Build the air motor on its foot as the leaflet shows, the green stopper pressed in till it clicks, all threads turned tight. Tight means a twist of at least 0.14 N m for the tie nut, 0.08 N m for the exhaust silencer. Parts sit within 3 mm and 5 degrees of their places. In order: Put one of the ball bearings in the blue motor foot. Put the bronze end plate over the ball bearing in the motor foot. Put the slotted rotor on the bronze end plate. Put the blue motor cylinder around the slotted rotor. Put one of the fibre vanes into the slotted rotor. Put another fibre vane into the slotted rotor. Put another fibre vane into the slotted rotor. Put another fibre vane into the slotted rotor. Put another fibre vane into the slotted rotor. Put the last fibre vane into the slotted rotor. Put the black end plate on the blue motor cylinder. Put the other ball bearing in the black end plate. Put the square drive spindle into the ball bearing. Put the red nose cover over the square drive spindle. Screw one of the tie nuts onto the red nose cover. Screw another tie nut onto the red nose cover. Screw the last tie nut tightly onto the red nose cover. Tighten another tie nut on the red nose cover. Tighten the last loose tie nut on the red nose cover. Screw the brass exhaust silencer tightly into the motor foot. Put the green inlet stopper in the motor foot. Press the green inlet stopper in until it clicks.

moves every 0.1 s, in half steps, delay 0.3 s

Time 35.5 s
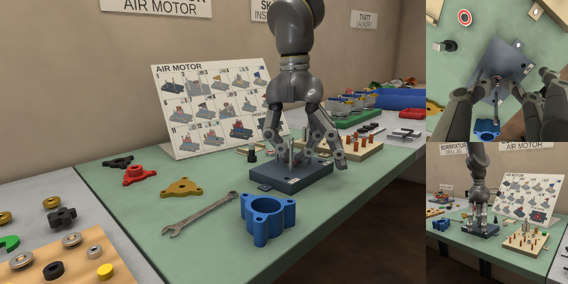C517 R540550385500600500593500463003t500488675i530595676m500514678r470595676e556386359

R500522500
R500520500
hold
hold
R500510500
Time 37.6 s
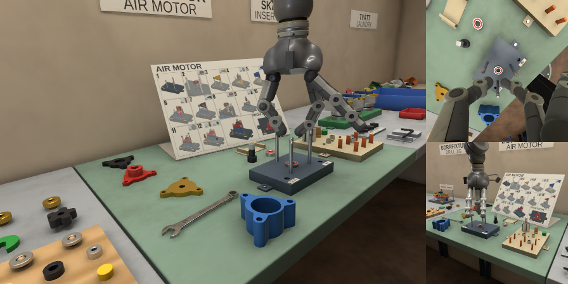C517 R537533384500600500595500469016t500479676i530625657m500519678r470625657e560375349

R410504484500440500500t500497500m500503500
R412510486499440502500t500495500m500505500
R415516487499440502500m500503500
R416522486499442502500t500494500m500505500
R416532486499442502500t500497500m500503500e466550518
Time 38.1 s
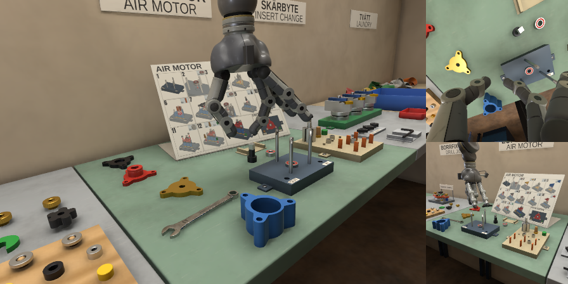C517 R510531380501600500597499523027t500474676i530625657m500524678r470625657e551379347

R420548487499444502500t500496500m500504500e463562521
R430560488501448503500e460568518
R454562492502460501500e468562514
R478554497502472501500
R494532500499486502500
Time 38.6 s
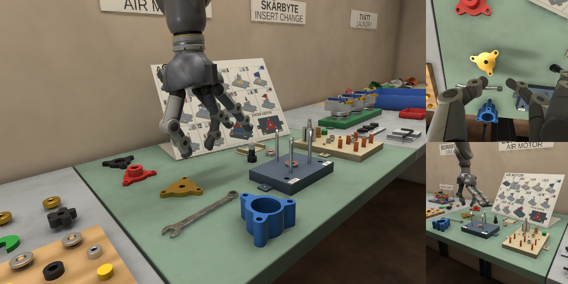C517 R487539376500600499569500572038t500468676i530625657m500530678r470625657e541392351

hold
R502500501
hold
hold
hold
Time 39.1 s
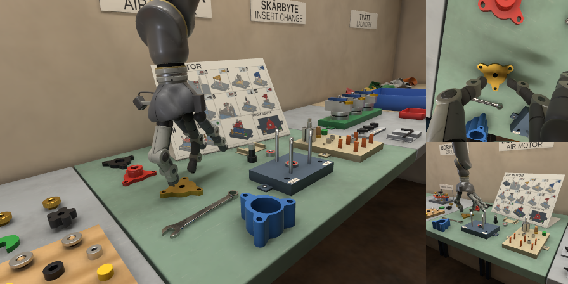C517 R480550375500600499551500586041t500467676i530625657m500531678r470625657e536403354

R500510500502500501500
R498522499
R498526499
R499520502
R502510501
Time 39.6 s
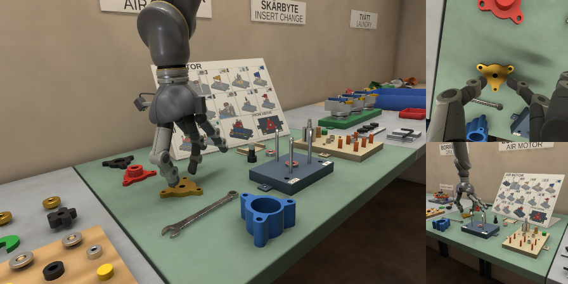C517 R480552375500600500551500586041t500467676i530625657m500531678r470625657e536403354

hold
Rt500505500m500494500
hold
Rt500505500m500494500
Rt500501500m500494500
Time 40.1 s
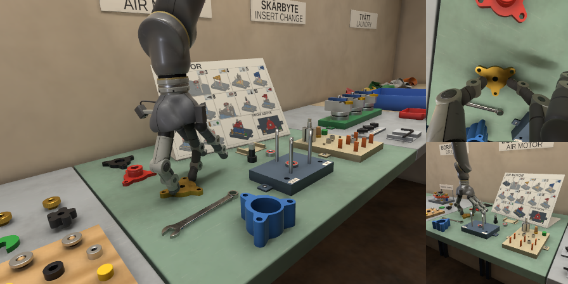C517 R480555375500600500551500586041t500467676i530625657m500531678r470625657e534406354

R500504500t500505499m500492498r500499501
Rt500514495i500496503m500479492r500494505
Rt500523492i500493506m500468486r500493506
Rt500525490i500493506m500464483r500492506
Ri500492506r500492506
Ri500492506r500492506
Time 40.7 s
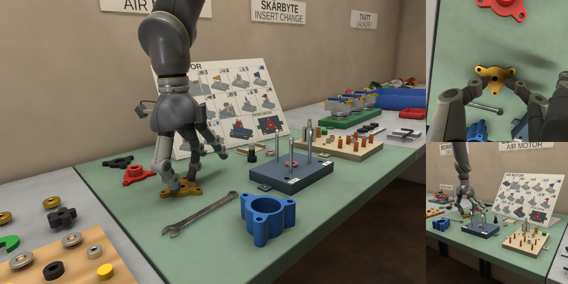C517 R480555375500600500551500586033t500469676i530622659m500526678r470622660e534406354

Ri500492506r500492505
Ri500492505r500492505
Ri500493505r500492505
R502496501500502500500i500495503r500492505
R503480499500506500500i500496502r500492504
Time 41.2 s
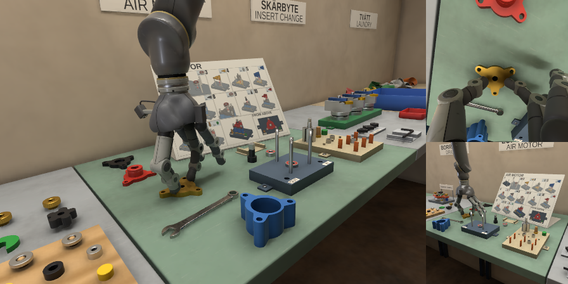C517 R480555375500600500551500586033t500470676i530611668m500526678r470609669e534406354

R510454501500514500500i500499500r500493503
R525430502500528500500i500498501r500494503
R546422508500544500500i500496502
R568428511500554500500
R583440512500560500500
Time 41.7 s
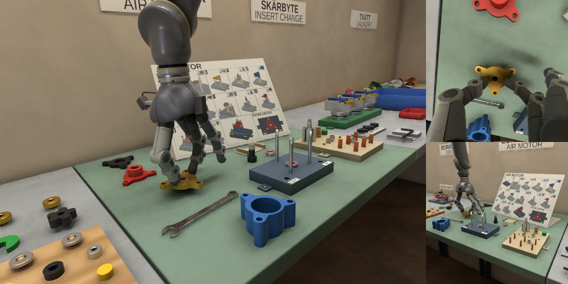C517 R482549375500600500558500581033t500470676i530604672m500526678r470597675e535402353

R587452511500562500500i500497501
R587462511498562499500e544450490
R586468513498562499500i500497501e542458494
R592474515501562498500i500497501e539462490
R595478514501562498500e537466490
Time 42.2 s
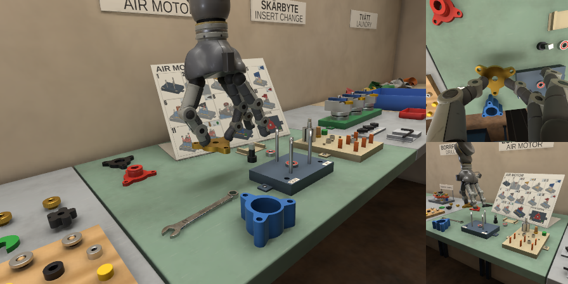C517 R502532378499600501592500539033t500470676i530598675m500526678r470595676e547382347

R597484513500560500500
R601490514498556499500
R591496513499546497500
R566506510501530498500
R539508505501516498500
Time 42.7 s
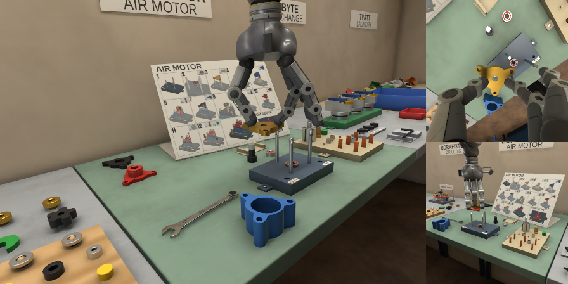C517 R528527381500600501598500481033t500470676i530595676m500526678r470595676e558372345

hold
hold
hold
R500500500500500500500
hold
